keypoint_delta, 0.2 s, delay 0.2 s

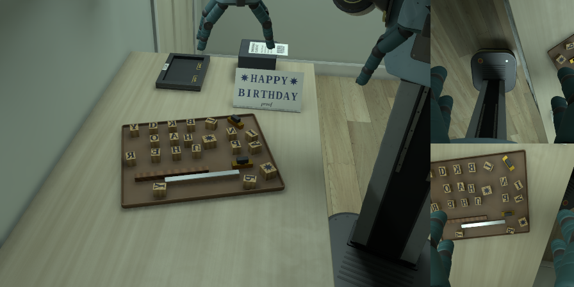R 41 342 770, -1 99 13, 100 0 6, 112, tips 19 -66 131, 19 66 131, -19 66 131, -19 -66 131. L 285 303 535, 0 100 0, -88 0 47, 112, tips 19 66 131, 19 -66 131, -19 -66 131, -19 66 131. Base. Camera 629, 0 61 79, 100 -1 0

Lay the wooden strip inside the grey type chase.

R479511486488491437417492602 L500500500500500500500500500 B500500500
